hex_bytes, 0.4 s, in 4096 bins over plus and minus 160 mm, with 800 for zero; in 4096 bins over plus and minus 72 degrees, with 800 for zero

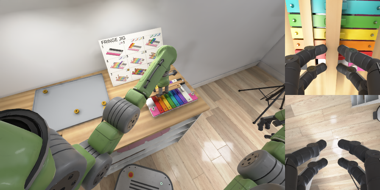R 562 536 190, 0 100 -1, -20 1 98, 18, tips 18 -17 147, 18 17 146, -18 17 146, -18 -17 146. L 96 567 440, -1 100 0, 40 0 -92, 16, tips 18 15 146, 18 -17 146, -18 -17 146, -18 15 146. Base. Camera 653, 0 81 59, 100 0 0

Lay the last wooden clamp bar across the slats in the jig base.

800800800800800800DB1800800800800800800800800800800800800B799AF875800800800FC8800800800800800800800800800800800800800800800
